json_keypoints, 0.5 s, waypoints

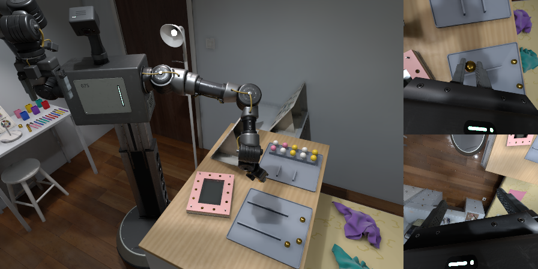R 383 -51 742, 0 0 -100, 0 100 0, 110. L 227 695 168, -31 41 -86, 77 63 2, 22. Base. Camera 1128 472 1100, -81 -5 -59, -1 100 -6
{"right": {"points": [383.2, -50.6, 861.7, 383.1, -115.7, 741.8, 383.1, 14.3, 741.7]}, "left": {"points": [264.7, 646.0, 270.9, 243.8, 708.6, 168.5, 211.0, 681.7, 167.5]}, "base": [0.0, 0.0, 0.000]}

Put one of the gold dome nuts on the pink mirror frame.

{"right": {"points": [383.2, -50.6, 861.9, 383.1, -115.6, 741.9, 383.1, 14.4, 741.9]}, "left": {"points": [206.9, 495.5, 227.5, 148.3, 528.1, 126.6, 138.5, 496.9, 127.5]}}
